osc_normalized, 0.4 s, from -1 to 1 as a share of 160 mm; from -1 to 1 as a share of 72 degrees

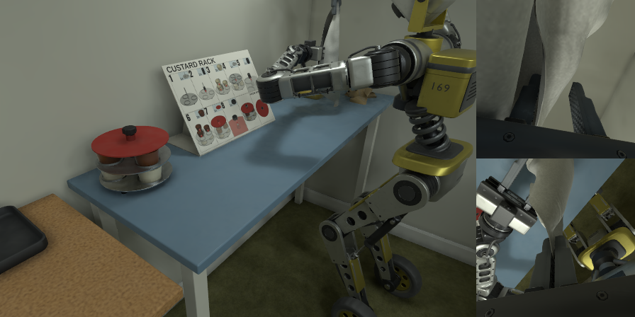R 390 -61 402, -15 8 -98, -53 -85 1, 2. L 449 -87 256, 8 -100 0, 100 8 0, 34. Base. Camera -344 1077 463, 66 -59 -46, -66 -75 0

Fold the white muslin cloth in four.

[0.000, 0.000, 0.000, 0.000, 0.000, 0.000, 1.00, 0.007, -0.008, -0.131, 0.000, -0.001, 0.023, 0.38, 0.000, 0.000, 0.000]
